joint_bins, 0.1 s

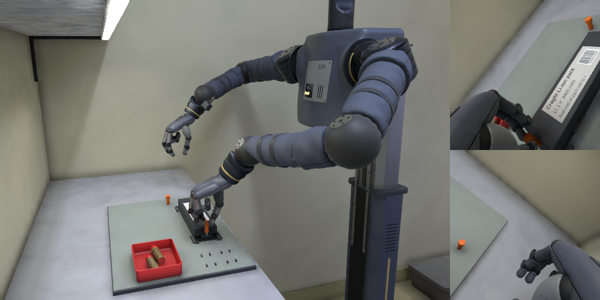R joints 54 83 -72 126 44 -54 57, 459 -355 156, 0 0 -100, 100 -1 0, 28, tips 15 25 125, 23 68 126, 6 68 125, -10 40 66, -21 39 60. L joints 62 40 -96 115 22 -59 68, 473 55 67, 5 0 -100, -90 43 -4, 6, tips 16 -35 124, 24 -56 125, 6 -56 125, -10 -42 56, -22 -41 51. Torso joints 793. Base. Camera 716 955 477, -30 -92 -23, -95 31 -1

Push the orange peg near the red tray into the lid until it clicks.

128 128 128 128 128 128 128 73 128 128 128 128 128 128 128 128 128 128 128 128 128 128 128 127 128 128 127 127 129 128 0 128 126 127 128 128 128 128 128 127 128 127 127 128 127 128 128 128 128 128
